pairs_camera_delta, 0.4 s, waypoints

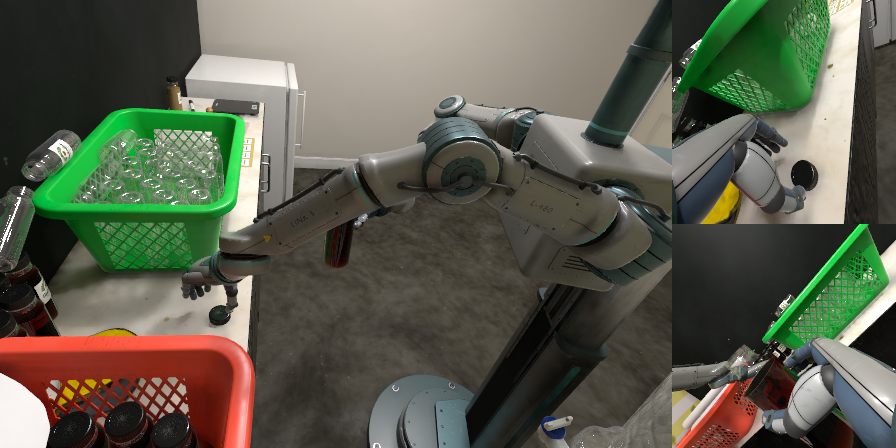R 11 -9 841, -31 53 -79, -94 -27 19, 56, tips 15 11 123, 21 82 123, 3 82 123, -13 81 120, -28 77 107. L -242 149 736, -12 81 58, 81 42 -41, 59, tips 15 -11 122, 21 -85 123, 4 -85 123, -13 -85 120, -27 -87 105. Camera 635, 12 -80 -58

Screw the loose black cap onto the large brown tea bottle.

R: position x=+0 y=-1 z=+0 rotation rx=+0.7 ry=-0.1 rz=+0.0 grip=-14 thumb thumb_x=+2 thumb_y=+43 thumb_z=-16 index index_x=-1 index_y=-25 index_z=-4 middle middle_x=+1 middle_y=-19 middle_z=-4 ring ring_x=+1 ring_y=-7 ring_z=+0 little little_x=+0 little_y=-1 little_z=+1 | L: position x=-2 y=+34 z=+23 rotation rx=+0.4 ry=-0.6 rz=+0.1 grip=-3 thumb thumb_x=+0 thumb_y=-2 thumb_z=+0 index index_x=+0 index_y=+0 index_z=+0 middle middle_x=+0 middle_y=+2 middle_z=+0 ring ring_x=+0 ring_y=+2 ring_z=+0 little little_x=+0 little_y=+2 little_z=+1
